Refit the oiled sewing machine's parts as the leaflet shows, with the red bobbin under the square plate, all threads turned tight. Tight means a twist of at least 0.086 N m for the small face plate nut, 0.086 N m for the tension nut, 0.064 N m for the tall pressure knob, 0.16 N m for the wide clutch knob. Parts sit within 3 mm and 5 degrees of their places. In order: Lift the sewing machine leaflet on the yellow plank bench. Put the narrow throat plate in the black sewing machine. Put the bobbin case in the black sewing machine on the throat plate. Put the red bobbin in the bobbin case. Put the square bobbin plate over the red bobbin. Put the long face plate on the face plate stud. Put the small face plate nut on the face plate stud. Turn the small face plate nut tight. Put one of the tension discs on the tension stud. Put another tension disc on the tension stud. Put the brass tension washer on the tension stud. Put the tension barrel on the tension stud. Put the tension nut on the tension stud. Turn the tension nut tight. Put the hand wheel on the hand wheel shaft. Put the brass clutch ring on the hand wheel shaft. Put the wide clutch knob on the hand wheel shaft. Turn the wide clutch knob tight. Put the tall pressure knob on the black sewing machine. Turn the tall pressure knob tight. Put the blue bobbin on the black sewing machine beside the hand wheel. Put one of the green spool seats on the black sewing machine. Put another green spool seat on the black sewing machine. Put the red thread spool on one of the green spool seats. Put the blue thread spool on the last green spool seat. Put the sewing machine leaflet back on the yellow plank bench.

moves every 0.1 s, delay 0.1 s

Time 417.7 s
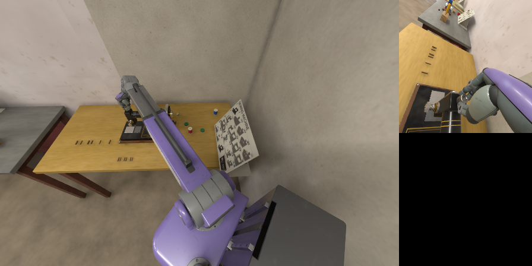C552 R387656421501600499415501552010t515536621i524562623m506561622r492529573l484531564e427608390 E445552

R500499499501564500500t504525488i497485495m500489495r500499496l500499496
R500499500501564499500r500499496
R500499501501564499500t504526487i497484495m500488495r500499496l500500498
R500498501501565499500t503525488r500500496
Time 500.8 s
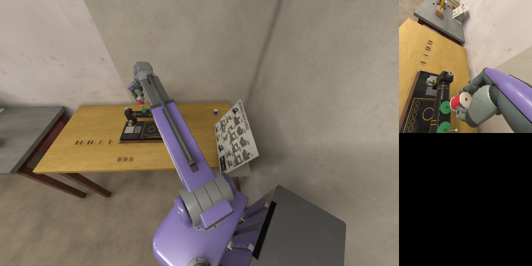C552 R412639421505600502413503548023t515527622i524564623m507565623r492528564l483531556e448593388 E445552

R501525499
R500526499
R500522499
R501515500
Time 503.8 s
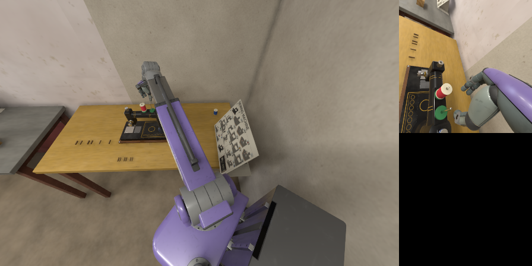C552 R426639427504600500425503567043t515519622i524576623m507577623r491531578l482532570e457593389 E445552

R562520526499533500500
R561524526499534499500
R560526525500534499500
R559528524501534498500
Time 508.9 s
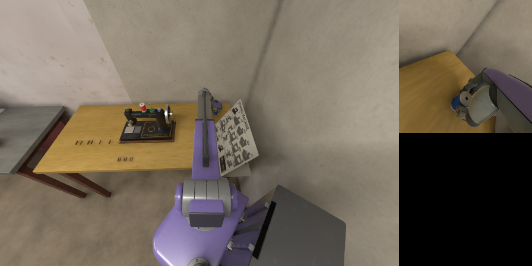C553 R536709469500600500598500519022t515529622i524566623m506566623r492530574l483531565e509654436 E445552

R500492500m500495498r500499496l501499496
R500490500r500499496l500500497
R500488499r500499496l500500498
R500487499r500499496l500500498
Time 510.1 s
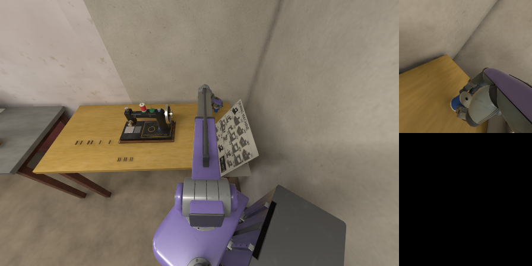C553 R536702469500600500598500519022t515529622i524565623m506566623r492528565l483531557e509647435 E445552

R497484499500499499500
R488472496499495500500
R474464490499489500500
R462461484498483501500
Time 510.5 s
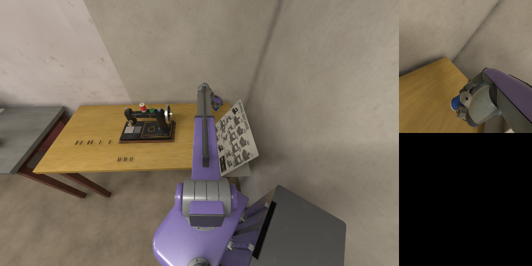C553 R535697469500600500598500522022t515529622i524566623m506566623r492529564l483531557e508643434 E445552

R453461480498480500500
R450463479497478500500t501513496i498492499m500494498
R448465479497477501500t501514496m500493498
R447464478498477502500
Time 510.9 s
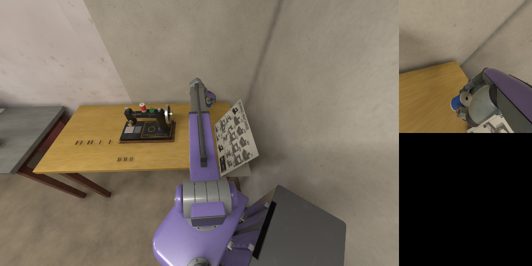C553 R518682462501600497589501546022t515529622i524566623m506566623r492529564l483531557e496630423 E445552

R448465478498477502500i499491498
R448466478499477501500m500494498
R448466479499477502500
R447466478499477502500
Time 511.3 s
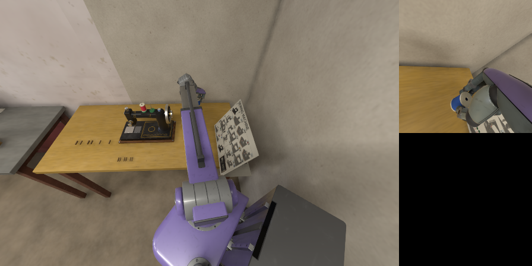C553 R497668454501600494570503571022t514528622i524565623m506566623r492529564l483531557e484617410 E445552

R448466478499476502500
R448467477500476502500
R447466476500476502500
R447467475500476502500
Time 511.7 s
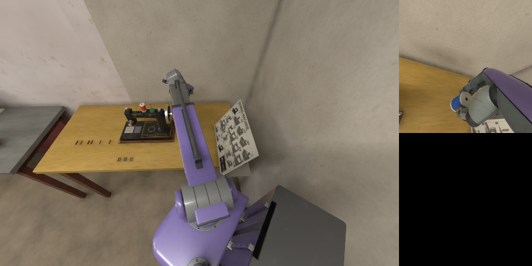C553 R476655446501600494544505590022t514528622i524565623m506566623r492529564l483531557e473606398 E445552

R447468475501476502500
R447469475501476502500
R447469474501475502500
R447471475501475502500
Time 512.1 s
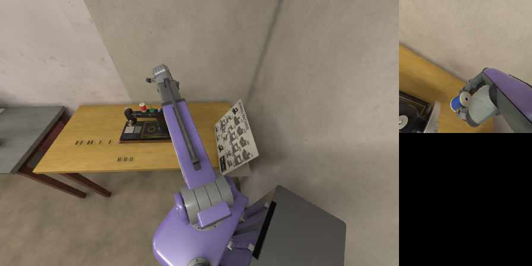C553 R455642436502600496512504599022t514528622i524565623m506566623r492529564l483531557e463596387 E445552

R446472474502475502500
R450476475502476502500
R456483477501479501500
R468494483501484501500
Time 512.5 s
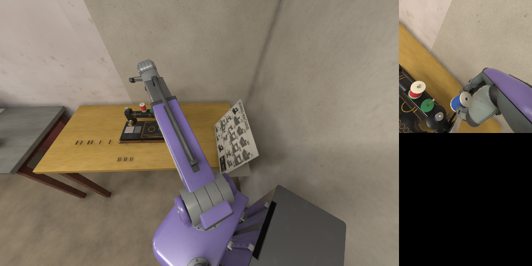C552 R434632426502600499479502598022t514528622i524565623m506566623r492529564l483531557e454588379 E445552

R482509491501491501500
R493514496500496502500
R499510499
R500502500
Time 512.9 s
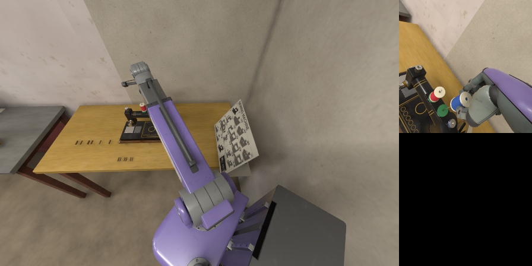C552 R425633422501600500464500593022t514528622i524565623m506566623r492529564l483531557e450589376 E445552

hold
hold
Rt503515495
hold
R502500500
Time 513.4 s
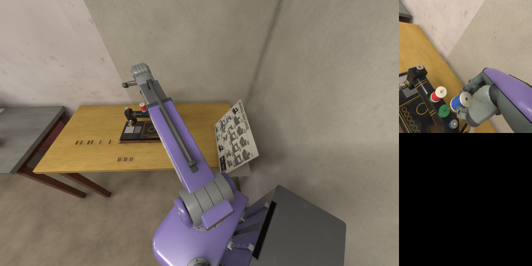C552 R425634422500600500464500593022t514528622i524565623m506566623r492529564l483531557e450590376 E445552

hold
hold
hold
R501505500501500500500
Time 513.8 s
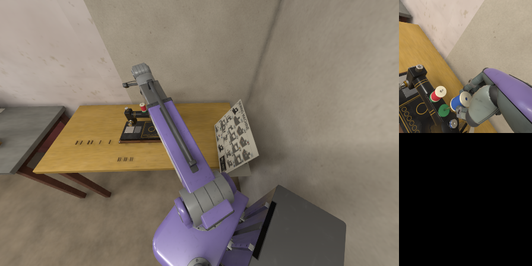C552 R425634422500600500464500593022t515528622i524565623m506566623r492529564l483531557e451590376 E445552

R501510499
R501512499501500500500
R500508499
R500504500
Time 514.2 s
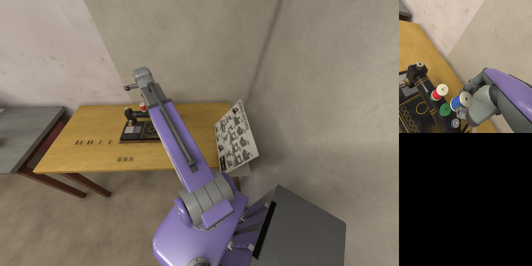C552 R425638422500600501464499593022t515528622i524565623m506566623r492529564l483531557e451593376 E445552

hold
R501500500
Rt501515495
hold
R501504500
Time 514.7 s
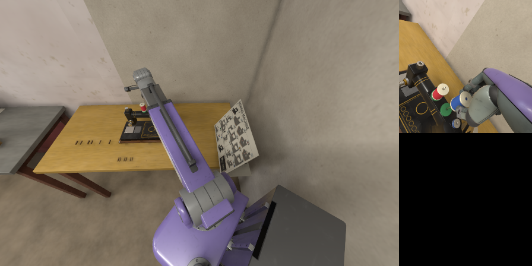C552 R425639422500600501464499593022t515528622i524565623m506566623r492529564l483531557e451594375 E445552

R501513499
R501521499
R500526500
R501525500
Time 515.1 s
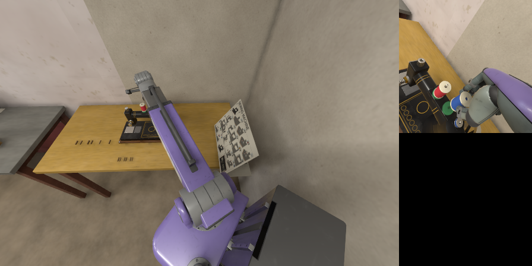C552 R425643422500600501464499593022t514529622i524565623m506566623r492529564l483531557e451598375 E445552

R501519500
R501511499
R500504500
hold
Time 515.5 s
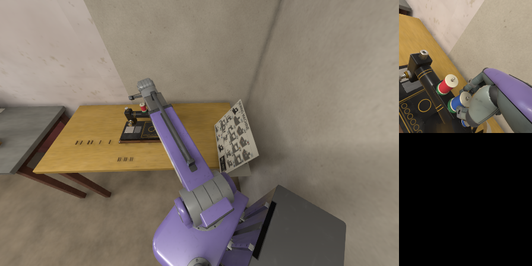C552 R425651422500600501464499593022t514529622i524565623m506566623r492529564l483531557e451605375 E445552

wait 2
Rt501507498i499496499m500497499r500500499
Rt500501500i500501500m500501500r500500501l501500500
Rt500499500r499500500l499500500
Rr500500499l499500500
Rt500499500i500501500m500501500r500500499l500500501
Rt500499500l501500500
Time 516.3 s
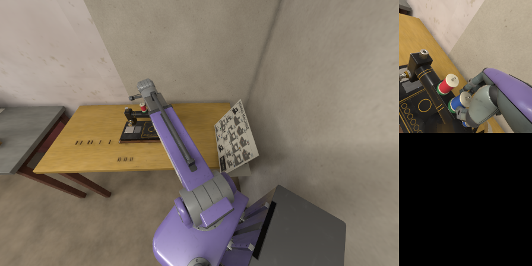C552 R425652422500600501464499593025t514527622i524567623m506567623r492529564l482531556e451605375 E445552

Rt500495500i500505500m500505500r500500501l501500501
Rt501493500i500508500m500507500r500501507l500500506
Rt501495500r499501506l500500509
Rl500499507
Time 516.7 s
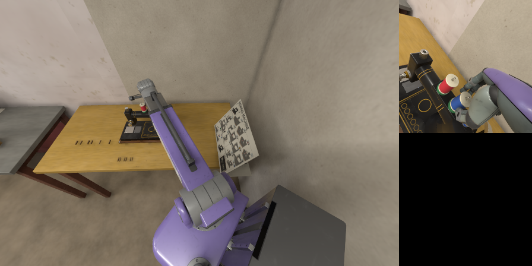C552 R425652422500600501464499593034t514522622i524572623m506572623r492529567l483531558e451605375 E445552

Rr499501503l500501506
R501491499r500501503l500501506
R501480499r500501503l500502505
R501468500r500501503l500501502
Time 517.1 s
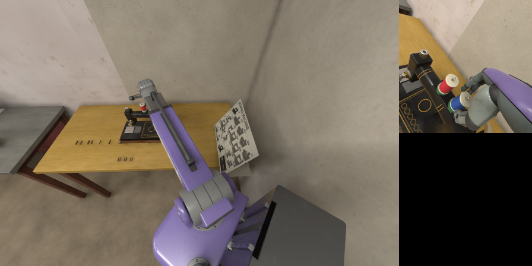C552 R425651422500600501464499593040t515520622i524575623m506575623r492531574l482531567e451604375 E445552

R501462500l500501502
R516471503499504501500r500500502
R535485507497509502500
R553497511496514503500
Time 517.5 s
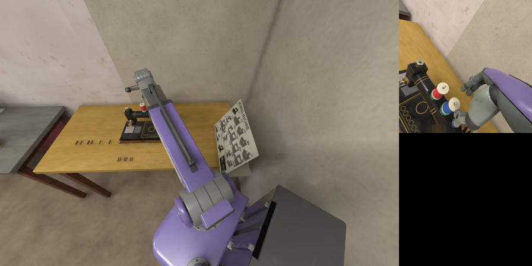C552 R427638422500600501465499594040t515520622i524575623m506575623r492532577l481532570e452594376 E445552

R561501512496517504500l501500501
R566503513496518503500
R567504513495518503500
R567503514495518503500
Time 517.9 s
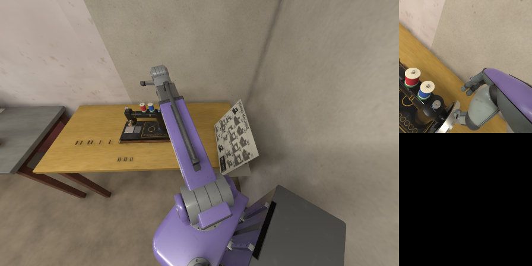C552 R449638426494600496486504599040t515520622i524575623m506575623r492531578l482532570e468593379 E445552

R567503513495519503500
R566503513496519502500
R567504513496519502500
R567504513495518502500
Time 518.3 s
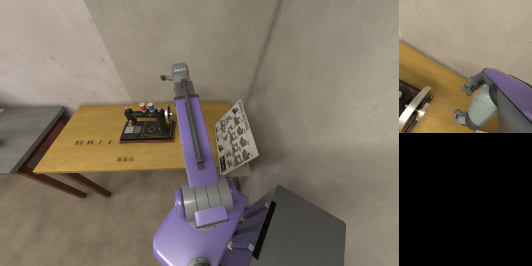C552 R475640431488599491510510599040t515520622i524575623m506575623r492531578l482532571e486593383 E445552

R566504513495518502500
R566504513495518501500
R566503513495518501500
R567503513495519501500
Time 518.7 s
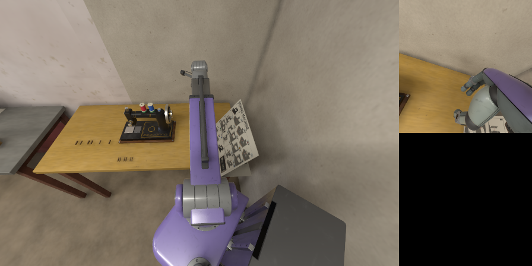C553 R500641436481598488533517593040t515520622i524575623m506575623r492531578l482532571e504594390 E445552

R566504513495519501500
R563504512495518501500
R560503512496516501500
R550502510496513500500
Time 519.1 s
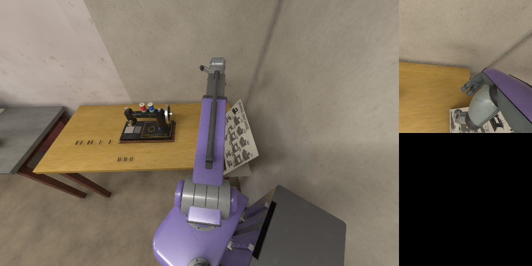C553 R526643440476596487555525580040t515520622i524575623m506575623r492531578l482532571e523593398 E445552

R537502507497510500500
R520501503498506500500
R507500501
hold
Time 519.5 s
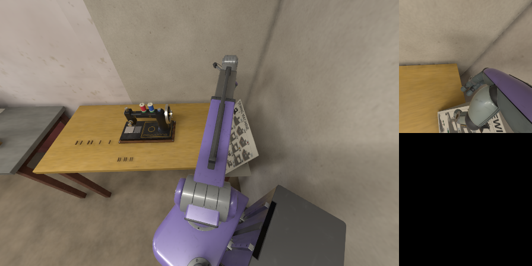C553 R542644443472595486565529570040t515520622i524575623m506575623r492531578l482532571e535593404 E445552

hold
hold
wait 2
R498499499
hold
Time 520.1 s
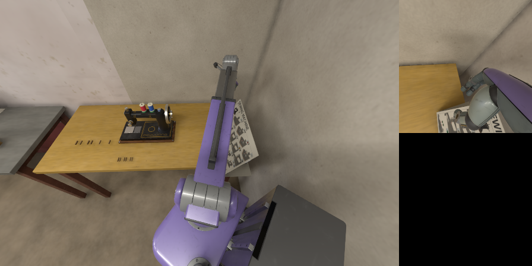C553 R542644444473595486566529570040t515520622i524575623m506575623r492531578l482532571e535593404 E445552

hold
hold
B499502500
B498511500
B496525500
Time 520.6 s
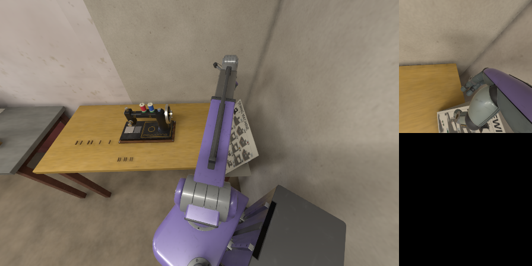C553 R542644443473595486565529570040t515520622i524575623m506575623r492531578l482532571e534593404 E445552

B494539500
B492550500
B491558500
B491560499
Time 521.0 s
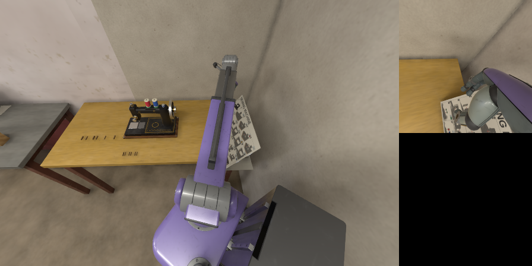C553 R539643439473595486565529570040t515520622i524575623m506575623r492531578l482532571e532592399 E445552

B491559499
B492552500
B493543500
B495530500
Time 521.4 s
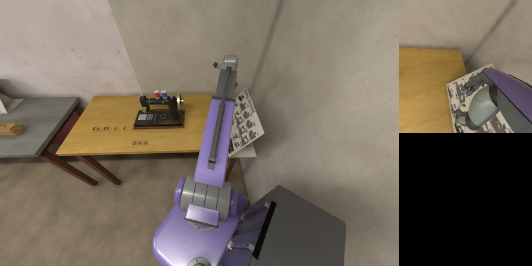C552 R538641444473595486564529571040t515520622i524575623m506575623r492531578l482532571e532591405 E445552

B497516500
hold
hold
hold
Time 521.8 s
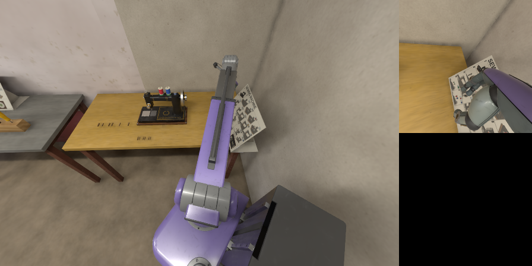C552 R540642448473595486564529571040t515520622i524575623m506575623r492531578l482532571e533591409 E445552

hold
hold
hold
hold
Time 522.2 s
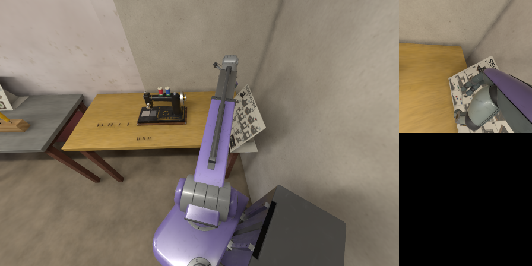C552 R540642447473595486564529571040t515520622i524575623m506575623r492531578l482532571e533591408 E445552

R511498496499504501500t500503500i499496500m500497500
R524496493498510502500t500505500i499493500m500495500
R543494488496517504500t500505500i500493500m500495500
R555493484495521505500t500505500i500494500m500495500
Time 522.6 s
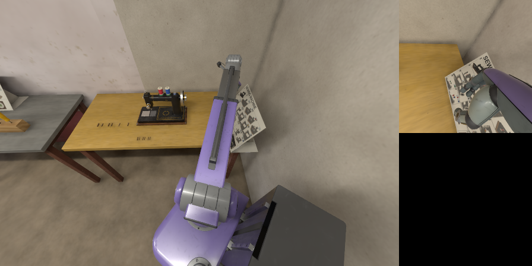C552 R546641446470594487569531565032t515523622i523570623m506571623r492531578l482532571e537591408 E445552

R565493481494525505500t500504500m500495500
R567493480493526505500t500502500m500499500
R568496480493526505500t500506498i500496499m500497499r500500499l500500499
R567499481493526505500t500501500i500500499m500499500l500501500
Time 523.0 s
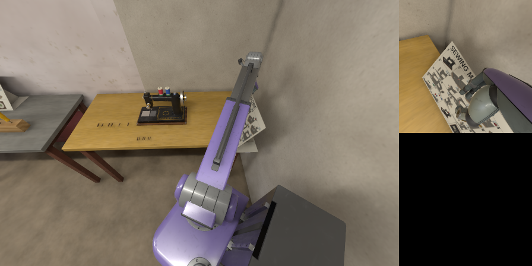C552 R571639439459591491584542536024t515528622i523566623m506567623r492531578l482532571e557587407 E445552

R560507482493524505500t500502500i500499500m500498500
R548513485494520505500t500506499i500497500m500497499r500499497l501500498
R525519490496512503500t501512496i499494499m500494498r500499496l502499496
R504520495498506501500t500498500i500502500m500501500r500500501l500500501
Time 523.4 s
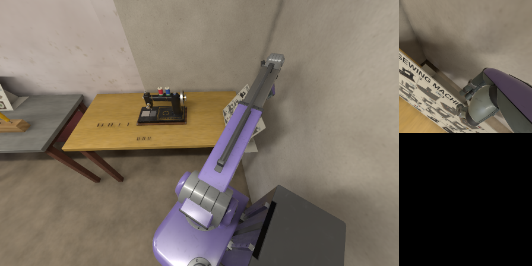C552 R592642433450587498586550506015t515533621i523562623m506564622r492531576l482532569e579588408 E445552

R494515498
hold
hold
Rt500499501
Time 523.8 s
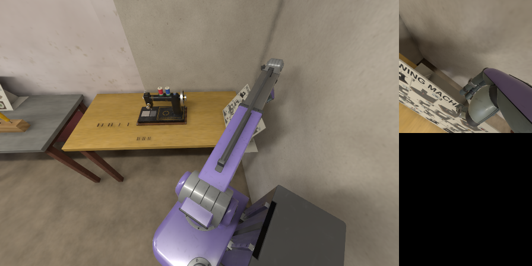C552 R592647432450586498586550503021t515529622i524565623m506565622r492531578l482532570e581593407 E445552

hold
R497503500
R492510500
R488516500
R487518500
R490514500
